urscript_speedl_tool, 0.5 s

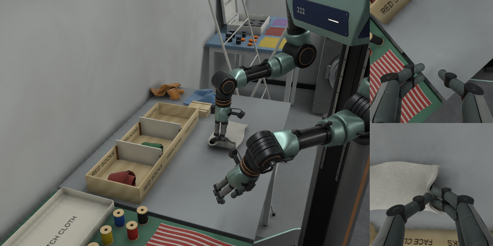R 137 741 1186, 2 100 6, -35 6 -93, 0, tips 0 -7 143, 12 7 145, -12 8 145. L 116 693 790, -29 90 33, 90 15 40, 25, tips 0 22 146, 12 -21 147, -12 -21 147. Base. Camera 800, -1 50 87, 100 1 0

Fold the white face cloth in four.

speedl(in_tool([-0.001, -0.050, -0.046, -0.21, -0.01, 0.00]), a=5) # right
rq_move(255) # right
set_thumb([0.000, 0.000, 0.000]) # right
set_index([0.000, 0.000, 0.000]) # right
set_middle([0.000, 0.000, 0.000]) # right
speedl(in_tool([0.000, 0.000, 0.000, 0.00, 0.00, 0.00]), a=5) # left
rq_move(204) # left
set_thumb([0.000, 0.000, 0.000]) # left
set_index([0.000, 0.000, 0.000]) # left
set_middle([0.000, 0.000, 0.000]) # left
set_base([0.000, 0.000, 0.000])
